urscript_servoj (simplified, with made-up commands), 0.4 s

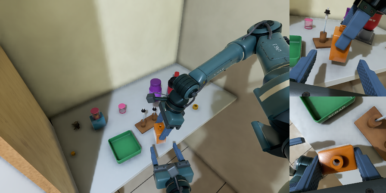R joints 70 102 -92 138 -111 55 -157, 306 -351 79, 30 11 -95, 32 -95 -1, 55. L joints 50 -2 -106 94 -37 -34 -91, 287 -285 59, 33 -93 -17, -95 -33 -2, 72. Torso joints 324. Base. Camera 303 14 573, 12 -73 -67, -99 -15 -1
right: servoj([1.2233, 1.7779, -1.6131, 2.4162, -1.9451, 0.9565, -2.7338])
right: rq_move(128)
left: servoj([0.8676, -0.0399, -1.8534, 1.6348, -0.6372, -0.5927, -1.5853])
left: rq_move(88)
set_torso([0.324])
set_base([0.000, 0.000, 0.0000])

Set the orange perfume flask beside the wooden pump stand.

right: servoj([1.1990, 1.7689, -1.6397, 2.4041, -1.9873, 0.9214, -2.7190])
right: rq_move(168)
left: servoj([0.8669, -0.0398, -1.8534, 1.6345, -0.6381, -0.5924, -1.5850])
set_base([0.000, 0.000, 0.0001])
